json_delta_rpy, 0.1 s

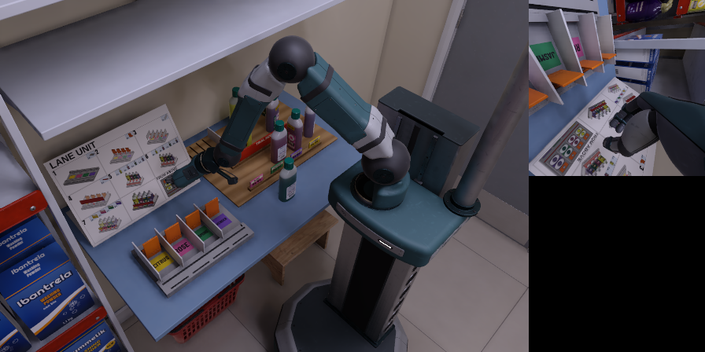R 338 -505 1034, -22 -72 -66, 98 -17 -14, 19, tips 15 30 125, 21 64 125, 4 64 126. Base. Camera 799 349 2022, -48 -50 -72, -73 69 1

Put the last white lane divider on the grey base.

{"arm": {"position": {"x": 0.1, "y": -4.4, "z": 2.4}, "rotation": {"roll": 0.4, "pitch": 0.1, "yaw": -0.3}, "grip": 0.21}}
